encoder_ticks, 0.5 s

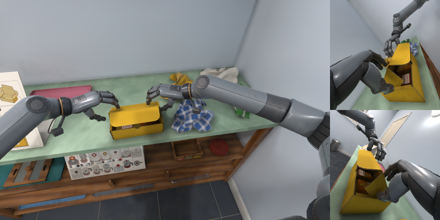R joints 43 61 -49 103 118 -28 -50, 595 -64 925, 20 50 -85, 34 78 53, 47, tips 17 16 124, 27 79 125, 6 79 125, -15 79 121. L joints 24 59 -26 109 106 -41 -44, 577 125 942, 21 -47 -86, -36 78 -51, 58, tips 17 -9 124, 27 -84 125, 6 -84 125, -16 -83 121. Torso joints 642. Base. Camera 128 -14 1396, 67 -13 -73, -19 -98 0
2533,2740,1487,3225,3390,1727,1478,47,17,16,124,27,79,125,6,79,125,-15,79,121,2326,2723,1748,3294,3250,1583,1544,58,17,-9,124,27,-84,125,6,-84,125,-16,-83,121,642,0,0,2048

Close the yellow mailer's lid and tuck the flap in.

2535,2741,1485,3224,3388,1725,1479,45,17,15,124,26,74,124,6,78,124,-16,79,121,2273,2795,1698,3530,2626,1663,2253,58,17,-9,123,27,-84,125,6,-84,125,-15,-84,121,641,0,0,2048
